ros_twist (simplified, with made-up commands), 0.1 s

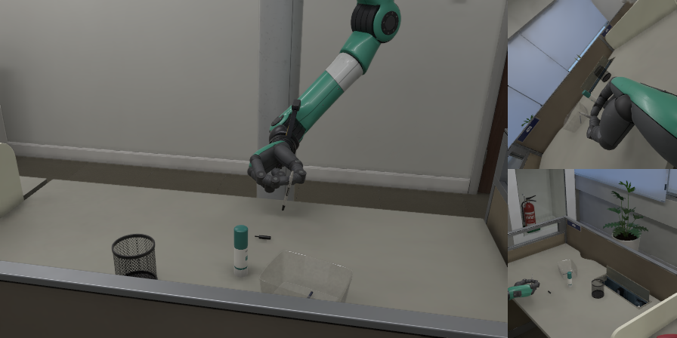R 227 -347 89, 94 -30 -17, -32 -95 -6, 0, tips 23 48 133, 28 67 135, 9 56 78. Camera 831 -1053 525, -65 65 -40, 70 71 1

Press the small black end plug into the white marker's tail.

twist: {linear: {x: 0.005, y: 0.004, z: -0.027}, angular: {x: 0.11, y: 0.60, z: 0.43}}
gripper: {position: 0.000}
thumb: {thumb_x: 0.000, thumb_y: 0.000, thumb_z: 0.000}
index: {index_x: 0.000, index_y: 0.000, index_z: 0.000}
middle: {middle_x: 0.000, middle_y: 0.000, middle_z: 0.000}
